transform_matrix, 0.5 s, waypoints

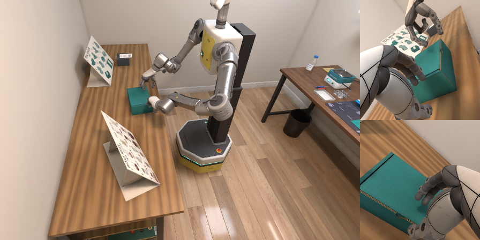R 528 -23 134, -1 0 -100, 100 9 -1, 47, tips 13 19 134, 25 83 135, 7 82 135, -11 44 72. L 530 185 111, 19 -36 -91, -32 86 -40, 45, tips 14 -20 134, 26 -81 135, 7 -81 135, -11 -43 71. Base. Camera 654 1252 1022, -21 -69 -69, -97 24 6
right matrix: -0.090 0.996 -0.013 0.528 0.996 0.090 0.005 -0.023 0.006 -0.013 -1.000 0.134; gripper: 0.047; thumb: 0.013 0.019 0.134; index: 0.025 0.083 0.135; middle: 0.007 0.082 0.135; ring: -0.011 0.044 0.072
left matrix: -0.926 -0.322 0.195 0.530 -0.373 0.857 -0.355 0.185 -0.052 -0.402 -0.914 0.111; gripper: 0.045; thumb: 0.014 -0.020 0.134; index: 0.026 -0.081 0.135; middle: 0.007 -0.081 0.135; ring: -0.011 -0.043 0.071
base: 0.000 0.000 0.000

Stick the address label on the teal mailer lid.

right matrix: -0.090 0.996 -0.003 0.529 0.996 0.090 0.007 -0.024 0.007 -0.002 -1.000 0.145; thumb: 0.014 0.019 0.134; middle: 0.007 0.083 0.136
left matrix: -0.928 -0.322 0.190 0.528 -0.371 0.859 -0.354 0.196 -0.049 -0.398 -0.916 0.115
